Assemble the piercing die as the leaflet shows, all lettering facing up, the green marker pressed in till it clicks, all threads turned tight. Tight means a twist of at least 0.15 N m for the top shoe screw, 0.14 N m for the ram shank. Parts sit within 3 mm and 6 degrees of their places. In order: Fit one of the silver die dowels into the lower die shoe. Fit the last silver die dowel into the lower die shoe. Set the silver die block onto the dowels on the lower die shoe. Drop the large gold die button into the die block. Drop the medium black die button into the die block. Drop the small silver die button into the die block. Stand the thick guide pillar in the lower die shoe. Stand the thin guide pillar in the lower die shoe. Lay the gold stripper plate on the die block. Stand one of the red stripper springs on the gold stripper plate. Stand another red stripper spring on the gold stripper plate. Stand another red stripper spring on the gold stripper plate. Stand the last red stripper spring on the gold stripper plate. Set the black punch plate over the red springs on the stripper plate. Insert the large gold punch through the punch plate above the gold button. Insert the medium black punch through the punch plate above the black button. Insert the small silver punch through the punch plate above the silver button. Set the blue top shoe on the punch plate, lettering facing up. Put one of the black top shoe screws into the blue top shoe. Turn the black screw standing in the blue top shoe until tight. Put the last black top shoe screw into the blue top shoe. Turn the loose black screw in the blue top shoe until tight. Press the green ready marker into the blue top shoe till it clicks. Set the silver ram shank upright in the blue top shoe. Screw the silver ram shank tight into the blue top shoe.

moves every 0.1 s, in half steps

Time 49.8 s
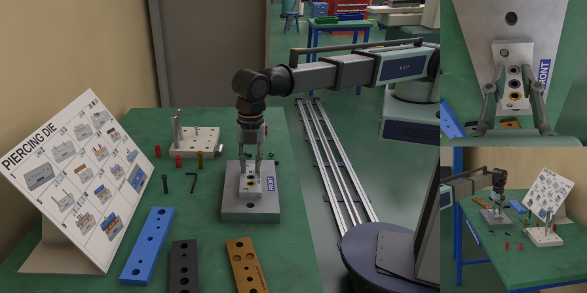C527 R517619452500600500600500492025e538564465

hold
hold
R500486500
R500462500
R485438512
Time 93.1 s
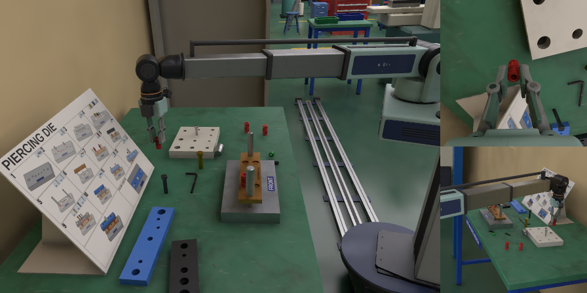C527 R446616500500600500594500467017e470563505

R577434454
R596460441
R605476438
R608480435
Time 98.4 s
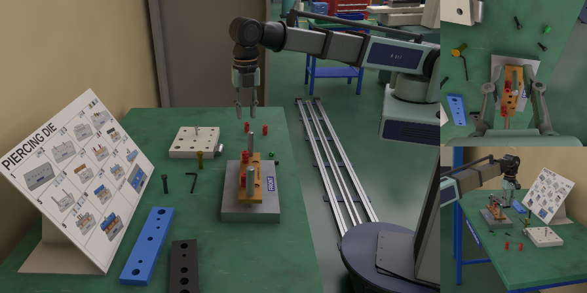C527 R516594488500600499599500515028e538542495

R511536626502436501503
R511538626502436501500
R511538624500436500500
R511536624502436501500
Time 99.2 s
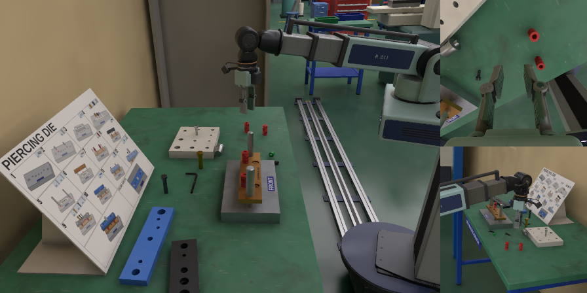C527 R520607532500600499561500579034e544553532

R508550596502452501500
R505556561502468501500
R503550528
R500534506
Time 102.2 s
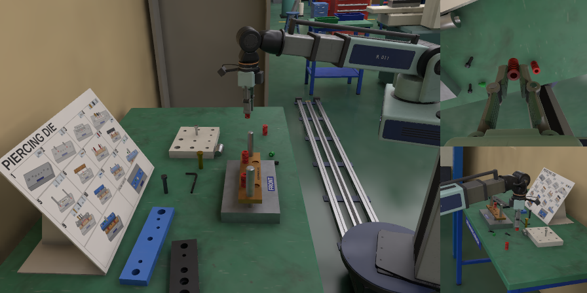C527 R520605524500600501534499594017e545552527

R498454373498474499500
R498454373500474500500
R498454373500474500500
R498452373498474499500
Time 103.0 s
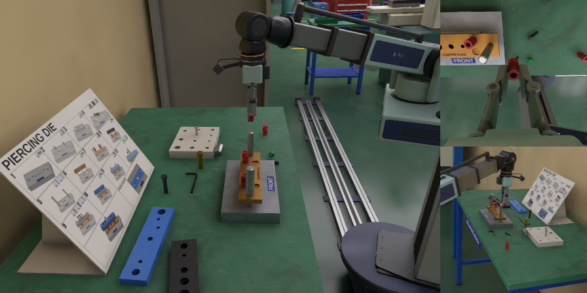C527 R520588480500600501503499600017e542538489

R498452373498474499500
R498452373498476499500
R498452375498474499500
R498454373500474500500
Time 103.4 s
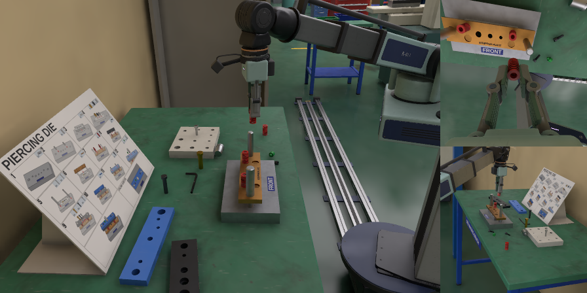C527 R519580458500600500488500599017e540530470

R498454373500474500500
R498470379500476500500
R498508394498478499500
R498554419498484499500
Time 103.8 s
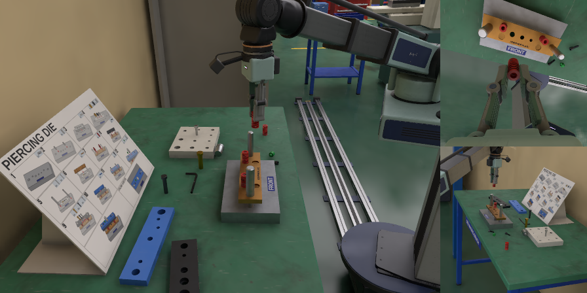C527 R519575437500600501473499596017e538525450

R499596451498490499500
R501620479
R501632496
R501624503
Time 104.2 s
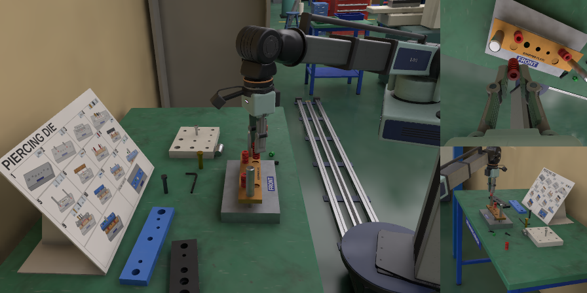C527 R519593431500600500469500595017e538541445

R501602503
R499572502
R500540500
hold
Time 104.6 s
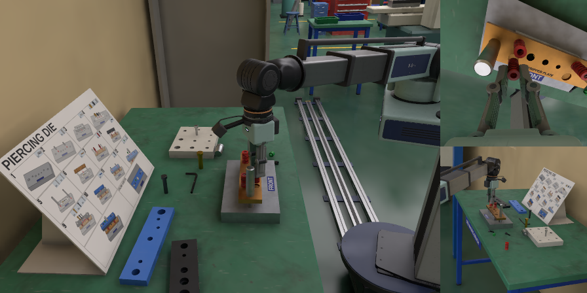C527 R519608431500600500469500595017e539554446

hold
hold
hold
R500502500
R500508500
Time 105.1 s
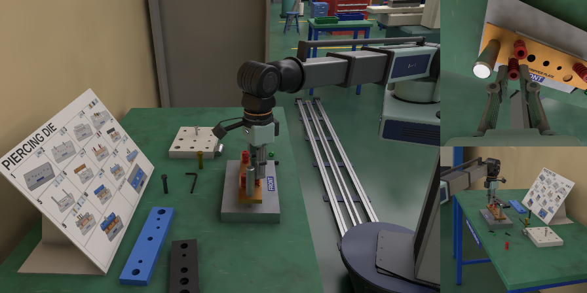C527 R519609431500600500469500595017e539555446

R500510500
R500510500
R500508500
R500508500
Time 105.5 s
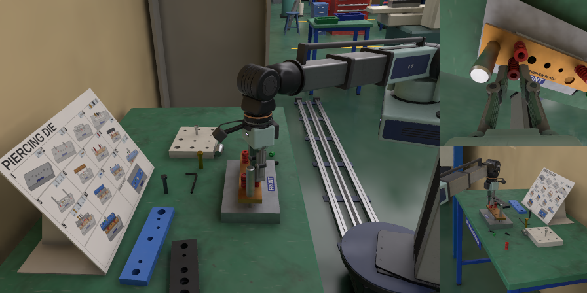C527 R519611431500600500469500595017e539556446

R500508500
R500508500
hold
hold
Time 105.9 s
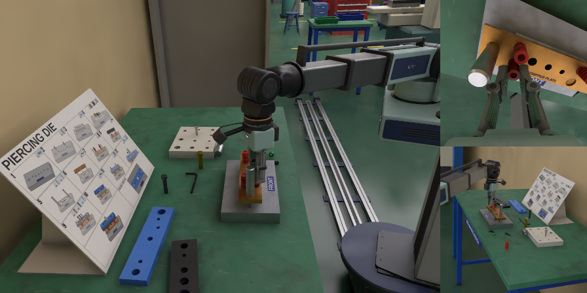C527 R519612431500600500469500595017e539557446

hold
R500500500500500500510
R500500500500500500508
hold
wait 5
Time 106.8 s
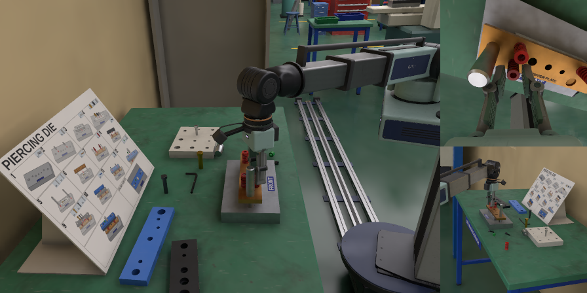C527 R519612431500600500469500595025e539558446

hold
R500480500
R500454500
R500418500
R499392502
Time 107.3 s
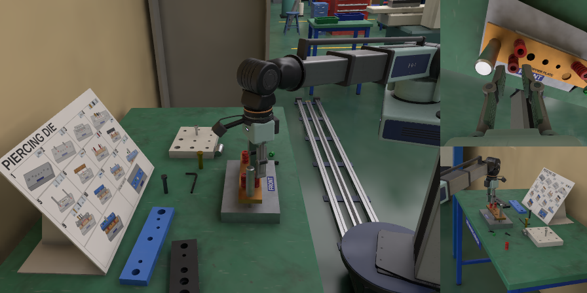C527 R519605431500600500469500595025e539552446

R501380515500504500500
R506384534500508500500
R511424567500514500500
R516470598500520500503
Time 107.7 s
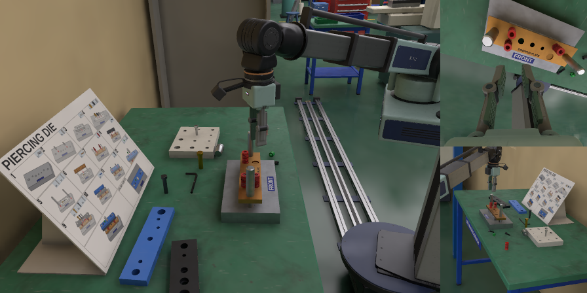C527 R520586436500600500473500596025e539535450

R521510621500526500500
R522528630500528500500
R522534630502528501500
R520536629502528501500
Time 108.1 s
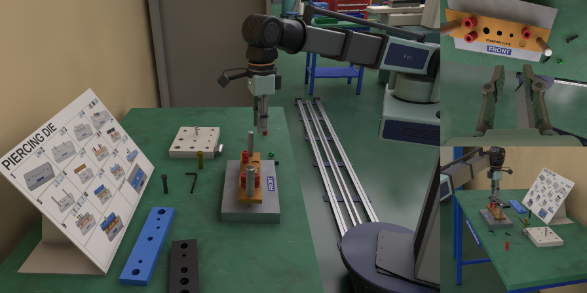C527 R523589457500600500488500599028e544538470

R520536629502528501500
R520534629500528500500
R520534629500528500500
R521532627500528500503
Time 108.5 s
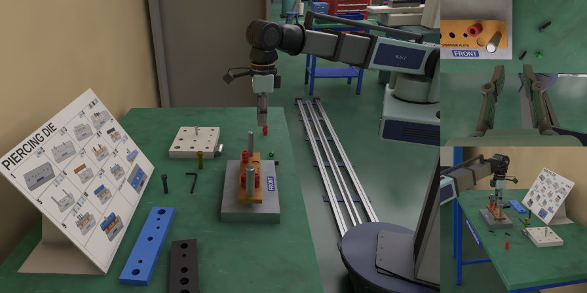C527 R527595480500600500505500600028e549544490

R521534627502528501500
R521534627502528501504
R520534629503528499500
R522534630501526498500
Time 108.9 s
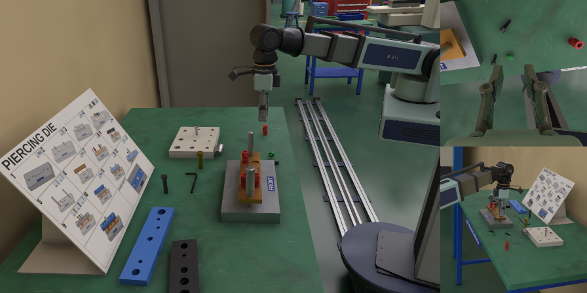C527 R530601502500600500522500598032e554549509

R522532630500526500500
R521534627500528500500
R519540625502528501503
R518548618502526501500
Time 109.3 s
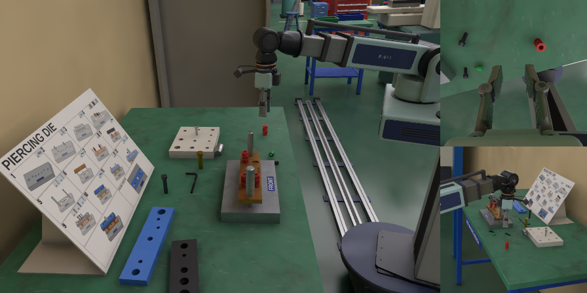C527 R534607524500600499538501593035e558554528

R515554587502518501500
R509556549
R503544518
hold
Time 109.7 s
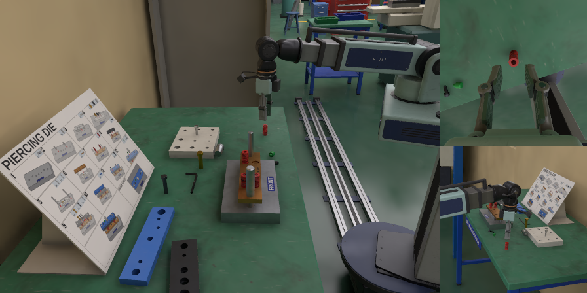C527 R536616536500600500545500589035e561562537

hold
R501500498
hold
hold
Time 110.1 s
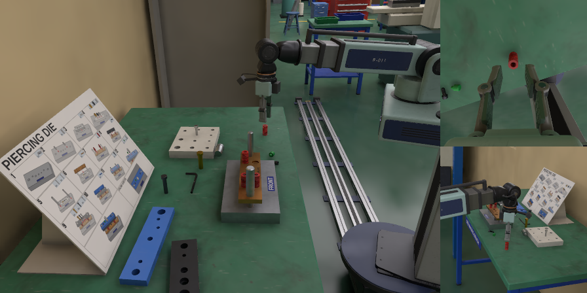C527 R536617536500600500545500589035e561563537

hold
R500522500500502500496
R500542500
R500554500
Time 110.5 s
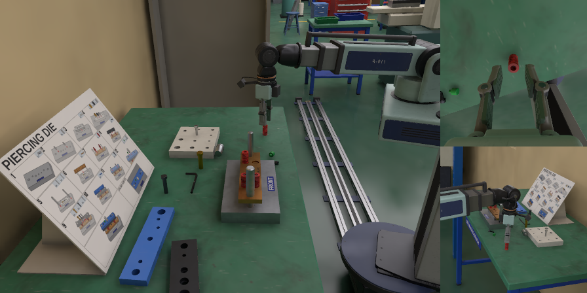C527 R536621536500600500546500589031e561565537

R500548500
R500530500
hold
R500504500
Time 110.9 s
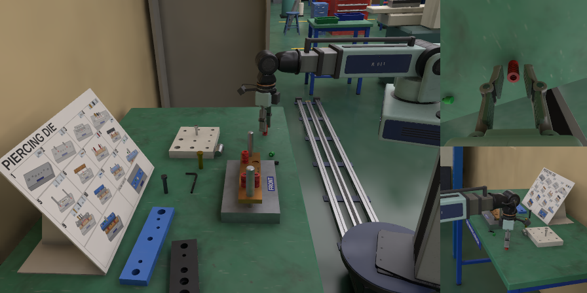C527 R536627536500600500546500589031e561571537

hold
hold
hold
hold
R500500500500500500479
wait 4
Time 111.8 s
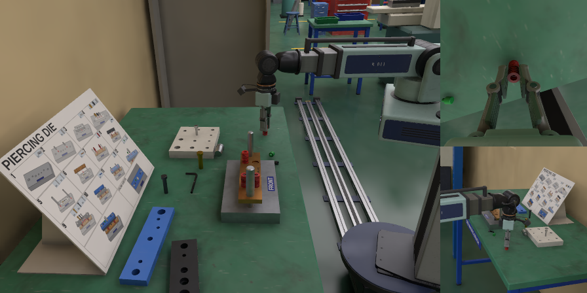C527 R536627536500600500546500589017e561571537

hold
R500486500
R500462500500500500493
R497436484
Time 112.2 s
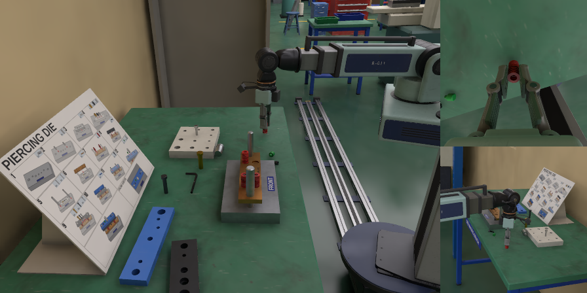C527 R536623536500600500546500589016e561569537

R491418457
R485418425
R481428401
R477438387
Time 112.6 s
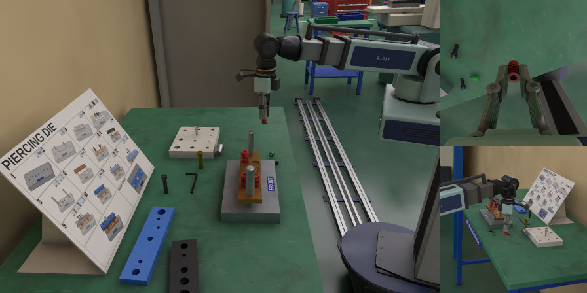C527 R533609523500600501546500589016e559558528

R475444380
R475446380
R475448380
R475448380
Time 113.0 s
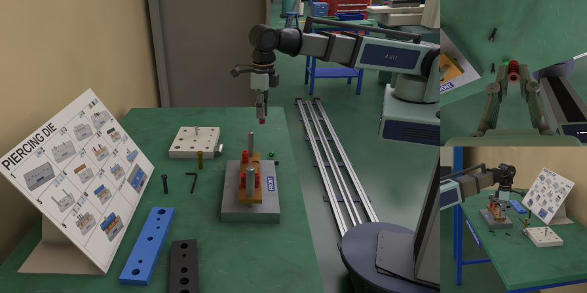C527 R529600502500600501546500589016e553549511

R475448380
R477448380
R477446380
R475446380
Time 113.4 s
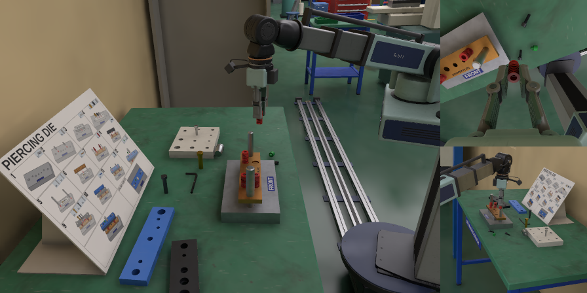C527 R525591481500600501546500589016e548541493

R475448380
R476474389
R481518405
R486568434
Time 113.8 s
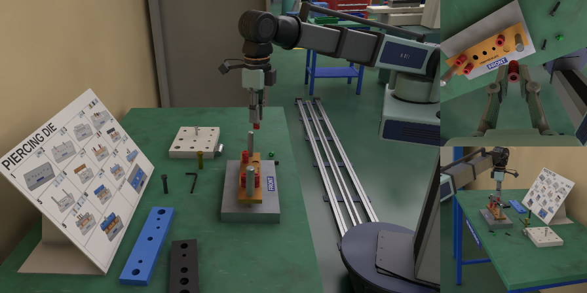C527 R521588462500600501546499589016e542536475

R493604464
R498610487
R501594498
R499564502
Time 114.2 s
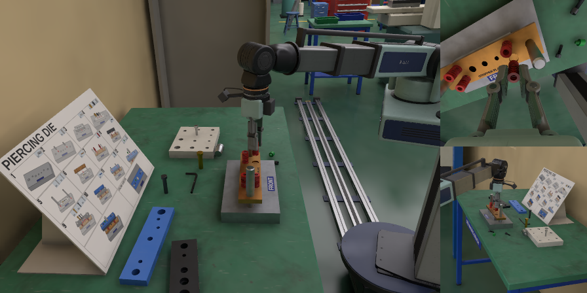C527 R520606459500600500546500589016e542551471

R499532502
hold
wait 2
R500502500
R500506500499500497500
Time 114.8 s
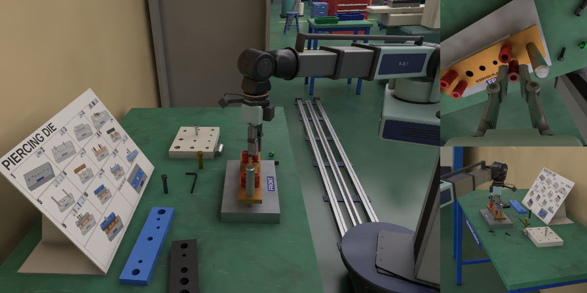C527 R520608460500600500546500589016e542555472

R500510500
R500510500
R500510500
R500508500
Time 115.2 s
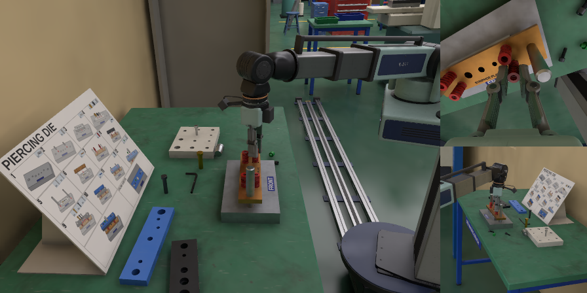C527 R520610460501600500546500589016e541556472

R500508500
R500508500
R500508500
hold
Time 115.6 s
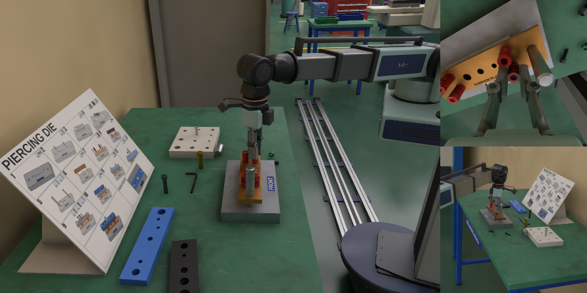C527 R520612460501600500546500589016e541558472

hold
hold
R500500500500500500510
R500500500500500500509
hold
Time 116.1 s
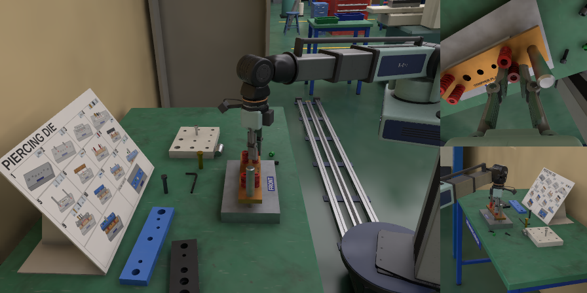C527 R520612460501600500546500589022e541558472

hold
R500496500
R500472500
R500444500
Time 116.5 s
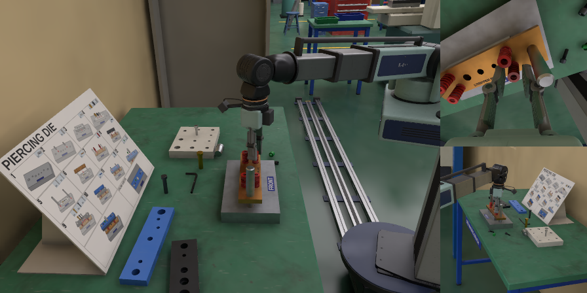C527 R520611460501600500546500589025e541557472

R500408500
R500382500
R501368498
R497368491500502500506
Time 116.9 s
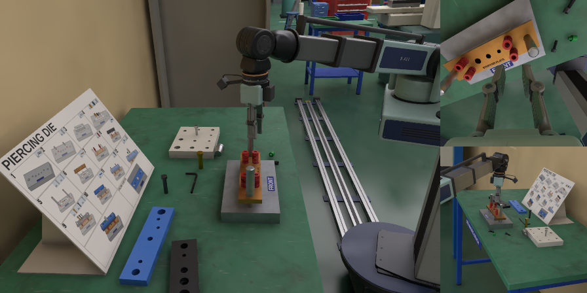C527 R520592460501600500546500589025e541541472

R483400463500512500500
R467440428501522498512
R453490400501530498500
R445524387500536500507
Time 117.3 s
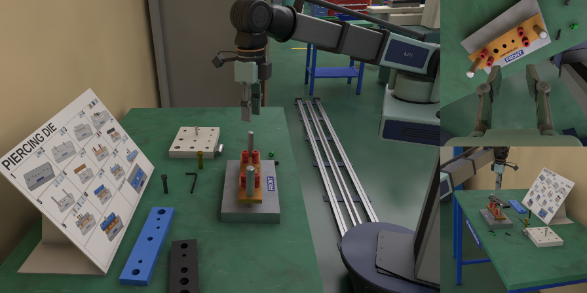C527 R517579452501600500553500585037e536529462

R444544382500538500500
R444550382500538500506
R447552381500536500500
R446552383499536502506
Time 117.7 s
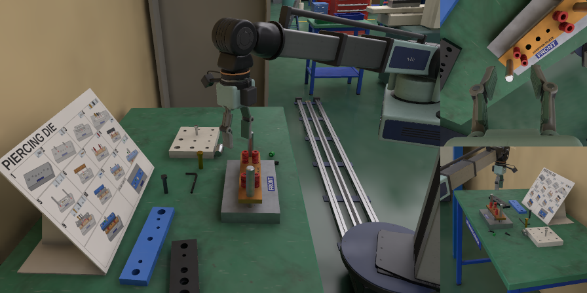C527 R506587429501600500572499569051e525536443

R447552381499538502500
R444550382499538502507
R445550380500538500500
R446550383500536500506
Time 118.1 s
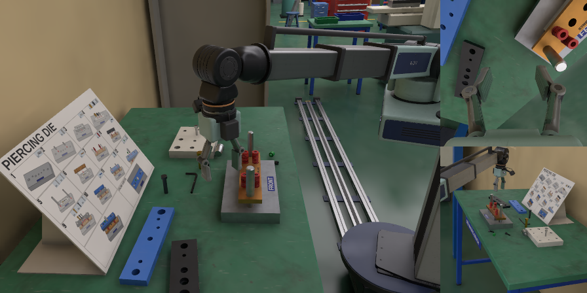C527 R497596409501600500586499551065e516543424

R446550383500536500500
R446552383499536502506
R446550383499538502500
R446552383499538502506
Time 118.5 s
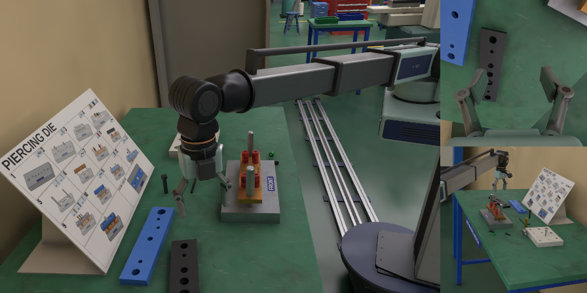C527 R487605388500600500595500531077e506551404

R450556386500536500500
R452562397500532500500
R467566428500522500500
R482562460
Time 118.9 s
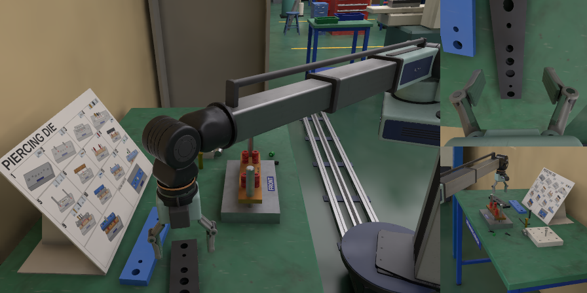C527 R479616370501600501599499512084e497560387

R494544487497504501500
hold
hold
R501498503500500500500
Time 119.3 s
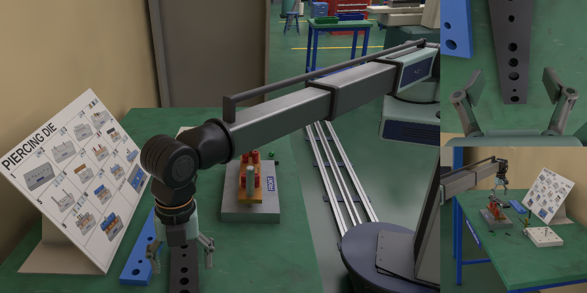C527 R478621369500600500600500510084e497565386

hold
R500500500
R500502500500500500486
R498518499
R498534499500500500485
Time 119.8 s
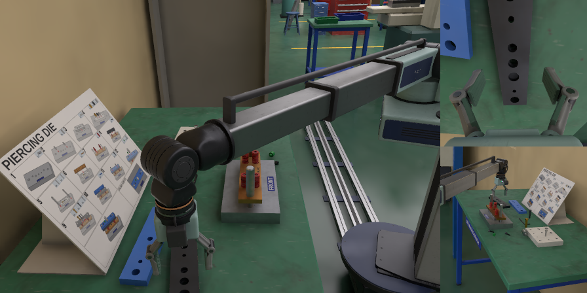C527 R478623369500600500600500510080e497566386

R498544499
R500546500
R499542502
R499536502
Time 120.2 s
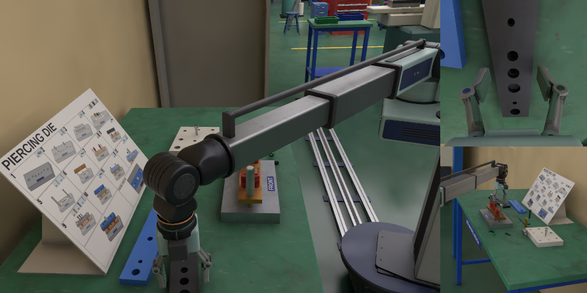C527 R478630369500600500600500510069e496573386

R500522500
hold
hold
R500502500
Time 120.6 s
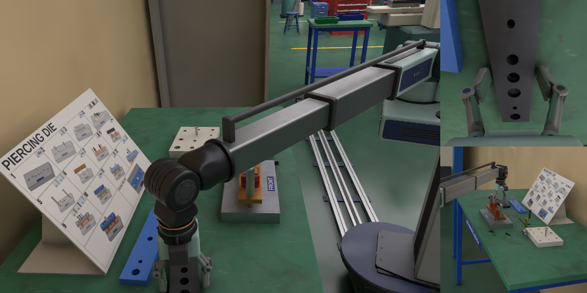C527 R478632369500600500600500510069e496575386

hold
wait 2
R500500500500500500474
hold
hold
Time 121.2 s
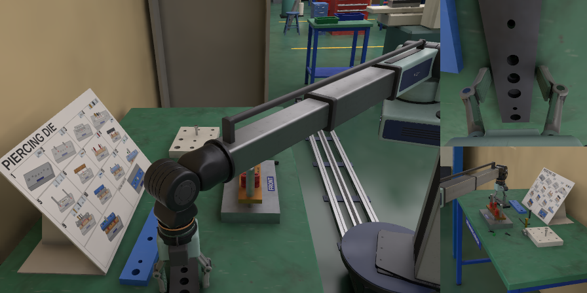C527 R478632369500600500600500510066e496575386

hold
hold
hold
R500486500
R500462500
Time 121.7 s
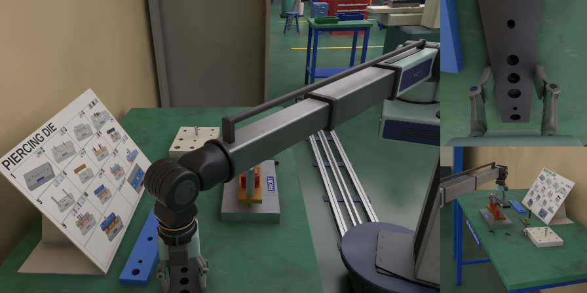C527 R478632369500600500600500510056e496575386

R504428508
R511390523500502500500
R526372549500504500500
R538388576500506500500
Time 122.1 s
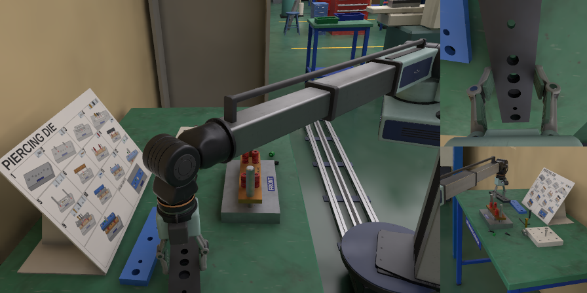C527 R479619372500600500600500509056e498563389

R549410599500506500500
R556428609500506500500
R557432612500508500500
R557434614500508500500
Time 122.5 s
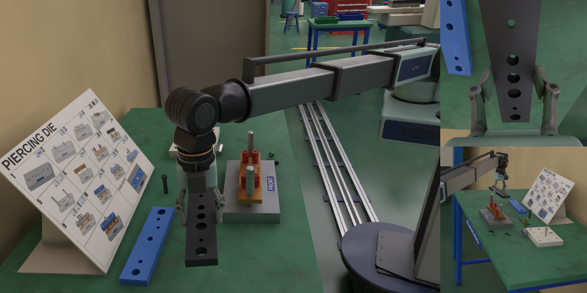C527 R488607389500600500600500505056e507552406

R555434613500508500500
R556436611500506500500
R556436611500506500500
R556436611500506500500
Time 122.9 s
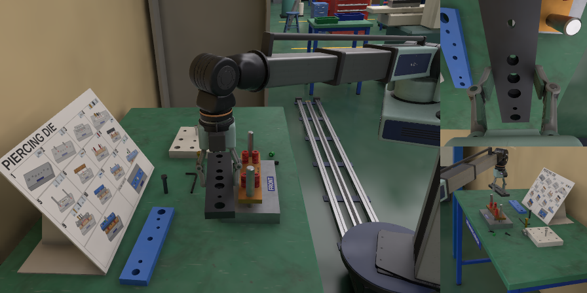C527 R498597409500600500600500500056e517544424

R557436614500508500500
R557436612502508501500
R557436614502508501500
R557438612500506500500
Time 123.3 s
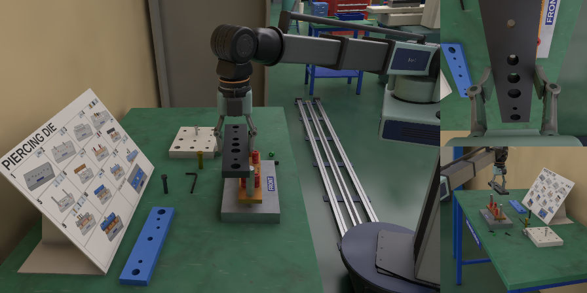C527 R507587428500600500600500496056e527536443

R552464604500506500500
R543508586500506500500
R529548558
R515564530
